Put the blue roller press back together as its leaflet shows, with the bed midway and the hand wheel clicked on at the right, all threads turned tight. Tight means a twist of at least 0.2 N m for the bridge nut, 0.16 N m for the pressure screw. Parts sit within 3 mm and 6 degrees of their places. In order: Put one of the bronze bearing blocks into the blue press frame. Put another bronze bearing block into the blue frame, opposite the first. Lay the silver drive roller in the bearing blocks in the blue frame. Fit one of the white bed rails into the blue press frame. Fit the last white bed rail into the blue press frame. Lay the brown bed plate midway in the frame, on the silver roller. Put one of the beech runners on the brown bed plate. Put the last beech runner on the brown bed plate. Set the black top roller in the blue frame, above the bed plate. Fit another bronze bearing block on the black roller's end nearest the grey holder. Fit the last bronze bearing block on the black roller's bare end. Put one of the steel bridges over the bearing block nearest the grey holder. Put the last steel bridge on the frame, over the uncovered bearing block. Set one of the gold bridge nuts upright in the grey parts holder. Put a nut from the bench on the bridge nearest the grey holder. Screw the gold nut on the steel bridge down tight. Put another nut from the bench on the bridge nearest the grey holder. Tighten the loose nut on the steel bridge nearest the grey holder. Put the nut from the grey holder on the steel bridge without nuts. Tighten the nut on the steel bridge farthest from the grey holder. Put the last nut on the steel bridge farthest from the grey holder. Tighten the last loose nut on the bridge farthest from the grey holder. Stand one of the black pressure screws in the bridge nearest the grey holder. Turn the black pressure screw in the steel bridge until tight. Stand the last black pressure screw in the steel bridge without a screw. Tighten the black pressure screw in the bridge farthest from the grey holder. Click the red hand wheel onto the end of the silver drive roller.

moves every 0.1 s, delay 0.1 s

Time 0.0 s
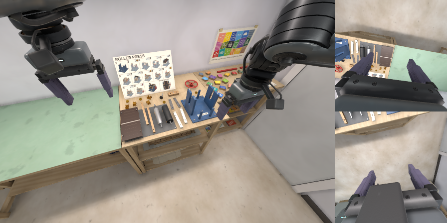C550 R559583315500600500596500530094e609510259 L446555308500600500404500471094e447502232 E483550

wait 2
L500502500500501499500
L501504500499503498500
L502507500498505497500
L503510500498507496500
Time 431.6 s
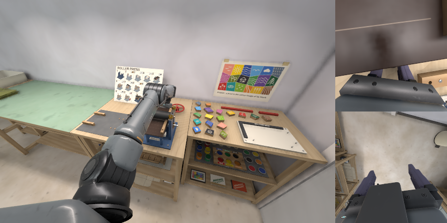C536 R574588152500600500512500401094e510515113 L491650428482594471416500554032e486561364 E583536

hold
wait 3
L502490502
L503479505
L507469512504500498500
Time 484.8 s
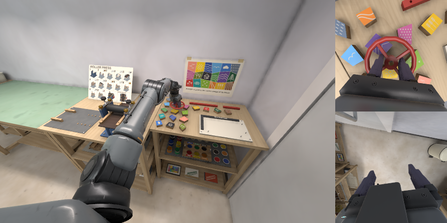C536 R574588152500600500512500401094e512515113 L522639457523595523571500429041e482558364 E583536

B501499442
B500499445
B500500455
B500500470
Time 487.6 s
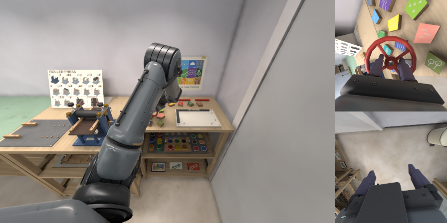C536 R574588152500600500512500401094e510515113 L464624420438568539551573454041e497523340 E583536

L466495476505495518500e501509507
L466496476504495518500e498512512
L466497477504495518500e501516514
L467499477505495518500e509521512
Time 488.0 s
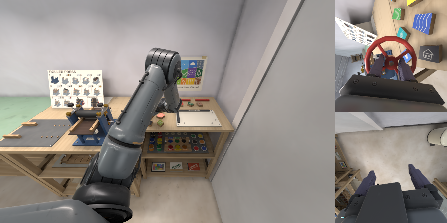C536 R574588152500600500512500401094e510515113 L451622411421549538534586462041e496526343 E583536

L467501476505496518500e516526510
L467504476505496517500e517532511
L466507476505495517500
L466511477504495515500
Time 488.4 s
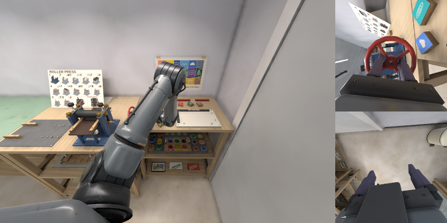C536 R574588152500600500512500401094e510515113 L436623401409523535513595470041e502537348 E583536

L465514480502497511500
L469512486501498506500
L476505494
L486501499
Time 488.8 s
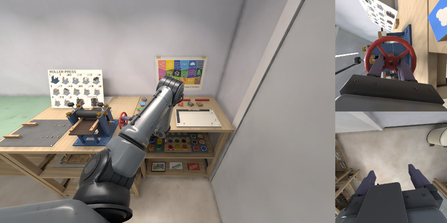C536 R574588152500600500512500401094e510515113 L421628393406509532500596474041e501552355 E583536

L495500500
L499500500
hold
hold
hold
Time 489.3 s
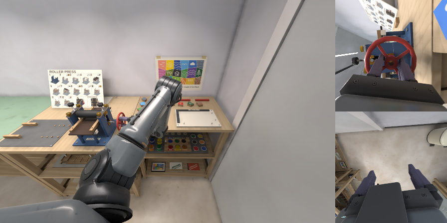C536 R574588152500600500512500401094e510515113 L419628393406509532500596474041e501552356 E583536

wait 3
L493500499501500501500
L487500499
L485499499
L488499499500499500500
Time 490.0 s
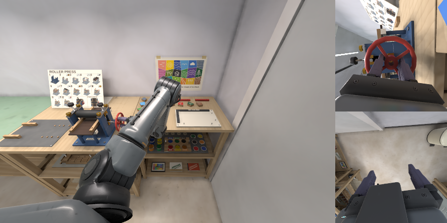C536 R574588152500600500512500401094e510515113 L416628393405508532500597475041e500553357 E583536

L492500499
L494500500
L495499500
L495499500
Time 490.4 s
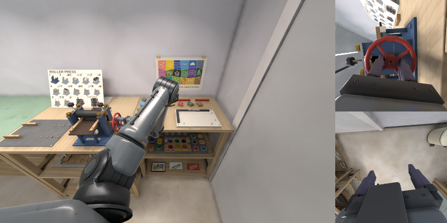C536 R574588152500600500512500401094e510515113 L412628393405508531500597474041e498554358 E583536

hold
hold
hold
L496500501
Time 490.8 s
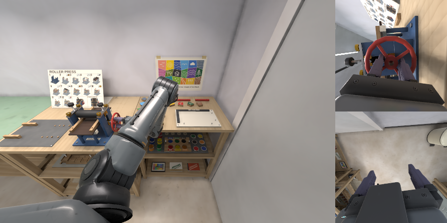C536 R574588152500600500512500401094e510515113 L411628393405508531500597475041e497554358 E583536

L492499500e501502500
L491499500
L492499500
L490500500
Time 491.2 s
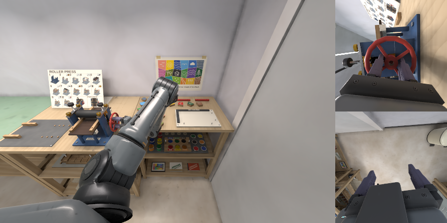C536 R574588152500600500512500401094e509515113 L409628393405508530500597474041e497554358 E583536

L487500500e489501505
Le489500505
hold
L494499500
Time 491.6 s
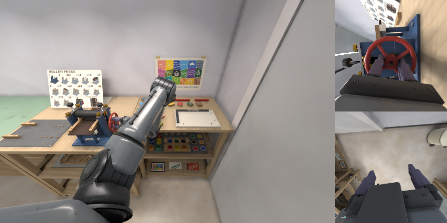C536 R574588152500600500512500401094e509516113 L408629393405508530500597475041e495554359 E583536

L499499500
L503499500
L507499500
L507500500
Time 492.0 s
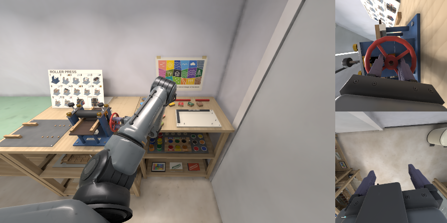C536 R574589152500600500512500401094e510515113 L409628393405508531500597474041e496554359 E583536

L504500500501500500500
hold
hold
L502499500
L500499500
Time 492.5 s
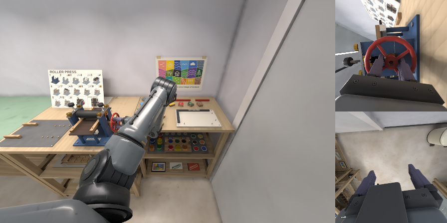C536 R574589152500600500512500401094e510515113 L410628392405507531500597475041e496554359 E583536

L498499500
L497500501500501500515
L497500501
hold
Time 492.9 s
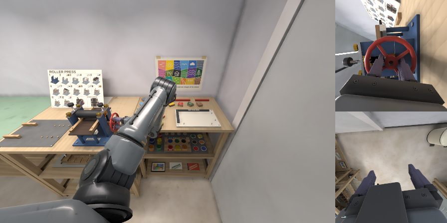C536 R574589152500600500512500401094e510515113 L409628392405507531500597475041e495554359 E583536

hold
hold
hold
hold
L499500500500500500500
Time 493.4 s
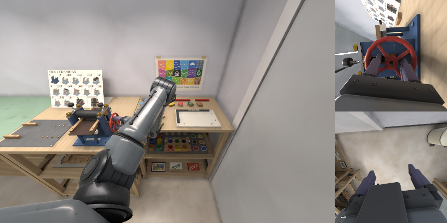C536 R574589152500600500512500401094e510515113 L409628393405507531499597475056e495554359 E583536

L502500499
L511499496
L520498493500500500538
L525497492
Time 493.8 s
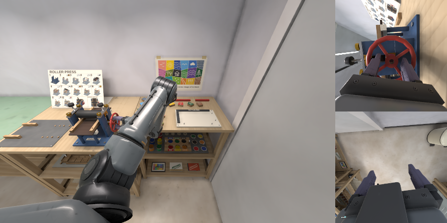C536 R574589152500600500512500401094e510515113 L412628391405507531499597475063e496554359 E583536

L524494491
L522487488
L520481486
L518477485
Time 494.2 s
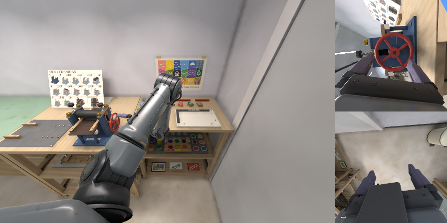C536 R574589152500600500512500401094e510515113 L423622386405508531499597475094e501546353 E583536

L517477486e509477483
L510486492e507486488
hold
hold
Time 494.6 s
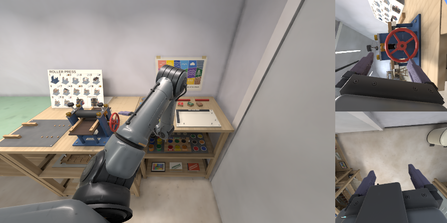C536 R574588152500600500512500401094e510515113 L428616382405508531500597475094e503539348 E583536

L500500500
hold
hold
hold
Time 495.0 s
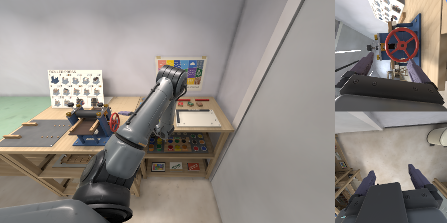C536 R574588152500600500512500401094e510515113 L428616382405507531499597475094e504540348 E583536

hold
hold
hold
hold
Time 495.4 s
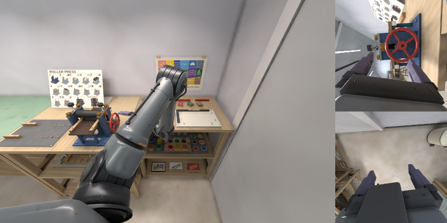C536 R574588152500600500512500401094e510515113 L428616382405507531499597475094e504540348 E583536

hold
hold
hold
hold
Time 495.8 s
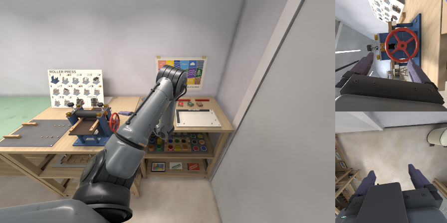C536 R574588152500600500512500401094e510515113 L428616382405507531499597475094e504540348 E583536

done
